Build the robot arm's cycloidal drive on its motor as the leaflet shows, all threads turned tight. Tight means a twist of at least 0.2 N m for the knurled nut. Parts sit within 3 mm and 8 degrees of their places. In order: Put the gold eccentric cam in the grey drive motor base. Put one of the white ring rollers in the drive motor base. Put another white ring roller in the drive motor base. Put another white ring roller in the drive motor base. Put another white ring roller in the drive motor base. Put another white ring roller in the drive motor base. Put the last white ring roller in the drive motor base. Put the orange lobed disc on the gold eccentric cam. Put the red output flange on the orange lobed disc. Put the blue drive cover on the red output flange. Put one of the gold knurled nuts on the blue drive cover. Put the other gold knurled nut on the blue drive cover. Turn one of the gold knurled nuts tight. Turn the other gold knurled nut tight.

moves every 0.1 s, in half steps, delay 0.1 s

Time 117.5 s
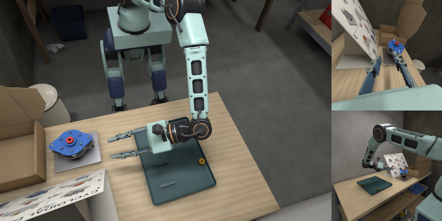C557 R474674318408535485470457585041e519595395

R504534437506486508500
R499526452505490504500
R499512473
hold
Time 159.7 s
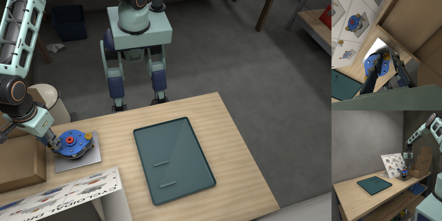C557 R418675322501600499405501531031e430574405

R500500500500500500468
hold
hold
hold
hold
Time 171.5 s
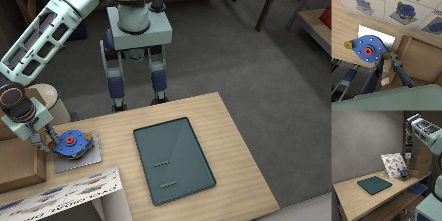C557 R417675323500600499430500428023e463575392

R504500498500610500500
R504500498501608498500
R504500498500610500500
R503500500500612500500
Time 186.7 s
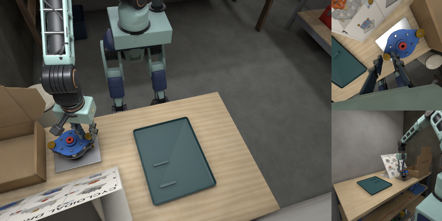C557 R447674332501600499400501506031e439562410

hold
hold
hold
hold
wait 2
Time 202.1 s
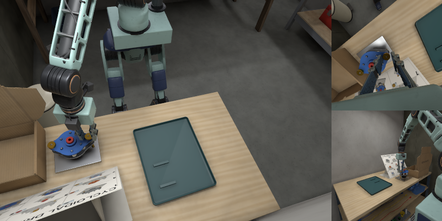C557 R446675331500600500599501510031e463559405

R502502501501398498500
R502500501498396499500
R502500501498396499500
R500500503500396500500
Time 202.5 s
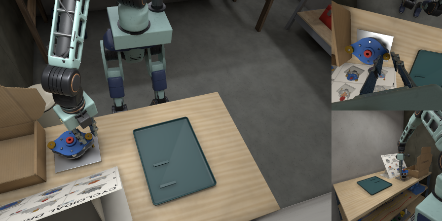C557 R447675331500600499563501577030e457559406

R502502501500398500500
R502500501500398500500
R500500503500398500500
R499500502501398498500
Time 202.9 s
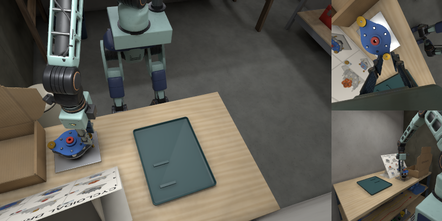C557 R447675332500600499491501600030e451559408

R499500502501396498500
R499500502498396499500
R499500502498396499500
R498500499500398500500
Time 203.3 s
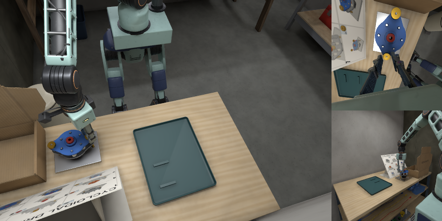C557 R447675332501600499423501563030e444561409

R498500499500398500500e462516504
R500500500500422500500
R499500502500462500500e478510505
hold
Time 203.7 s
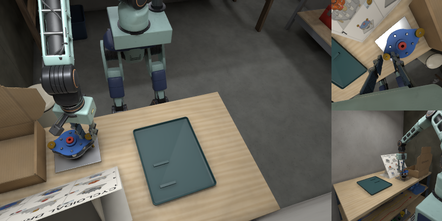C557 R447674332501600499400501504031e437563410

hold
hold
R500500500500502500469
hold
hold
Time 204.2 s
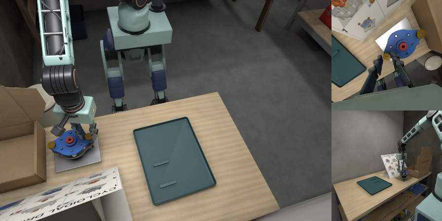C557 R447675332501600499400501503029e435564410

hold
hold
hold
R501500498498522499500
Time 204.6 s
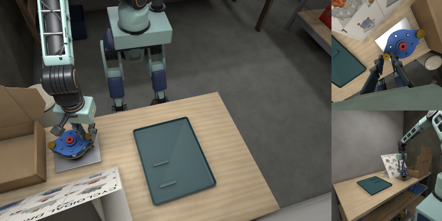C557 R447675332501600499400501504024e435564410

R503500500498564499500
R503500500500596500500
R503500500501604498500
R503500500500604500500
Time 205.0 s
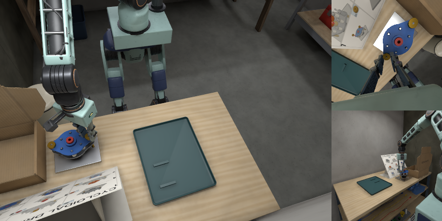C557 R447675332501600499410501544024e439562410

R503500500500604500500
R501500498500604500500
R501500498502606501500
R501500498502606501500
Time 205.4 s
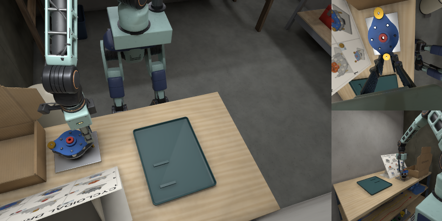C557 R447675332501600498468502595024e446560409

R501500498500604500500
R500500500500602500500
R498500499500604500500
R498500499502606501500
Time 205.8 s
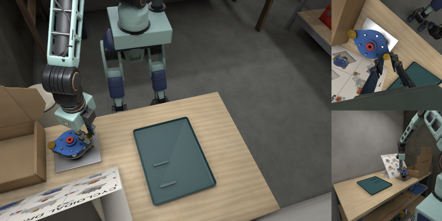C557 R447675331500600499545501589024e453559407

R500500500503606500500
R500498500500604500500
R499498502500604500500
R499498502500604500500
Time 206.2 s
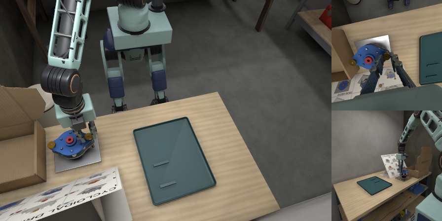C557 R446675331500600499595500530024e459559406

R499498502500606500500
R499498502502606501500
R499498502503606500500
R500498503500604500500
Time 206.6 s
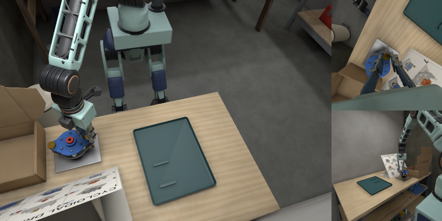C557 R446675331500600500588500453024e465559404

R500498503500602500500
R500498503500604500500
R502498501502606501500
R502498501502606501500
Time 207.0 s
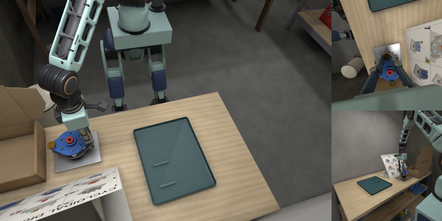C557 R445675331501600500529499404024e471560403

R502498501500604500500
R502498501500604500500
R502498501502604501500
R503498500502604501500
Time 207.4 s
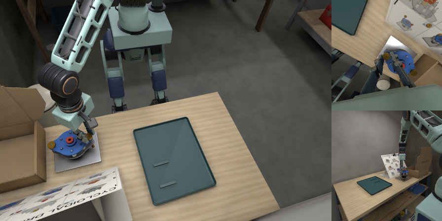C557 R445675332501600499451500413024e478562402

R503498500500604500500
R502498501500606500500
R500498503500606500500
R502498501502606501500
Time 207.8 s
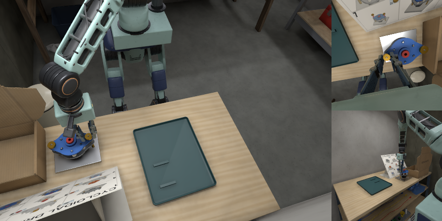C557 R446675332501600499404500473023e484564400

R502500501502606501500
R503500500500582500500
R502500501500540500500
hold
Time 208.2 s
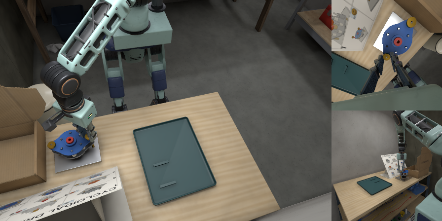C557 R446675332500600499410500544024e491568399

hold
R500500500500500500510
R500500500500500500507
hold
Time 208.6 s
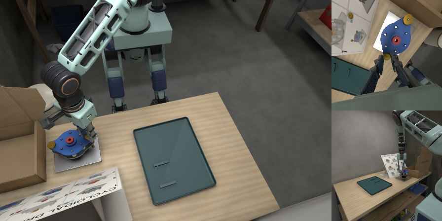C557 R446675332500600499412500548024e491568399

R500500500
hold
hold
R500476500
R499452502
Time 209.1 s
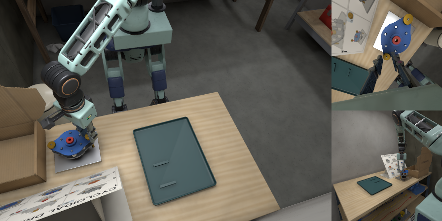C557 R446675332500600499412500548031e491568399

R495438506
R491438513
R486440520
R482446524
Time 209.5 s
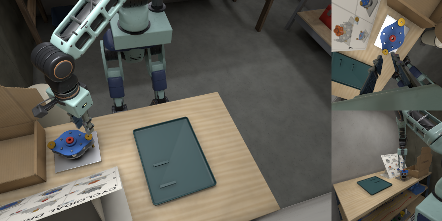C557 R445661334500600499412500548031e491562403

R486458522
R490470515
R495484506
hold
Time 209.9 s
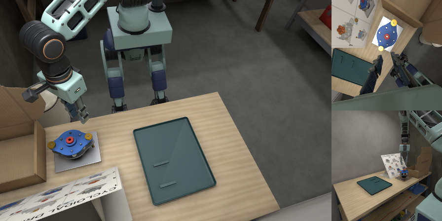C557 R442653338500600499412500548031e489557408

hold
R500500500
hold
hold
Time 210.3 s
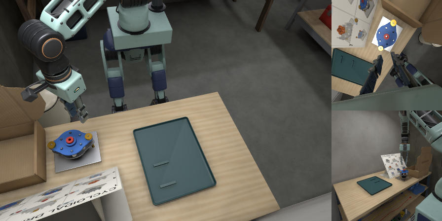C557 R442653338500600499412500548031e489557408

hold
hold
hold
hold
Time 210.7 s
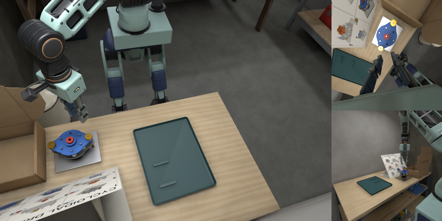C557 R442652338500600499412500548031e489557408

done
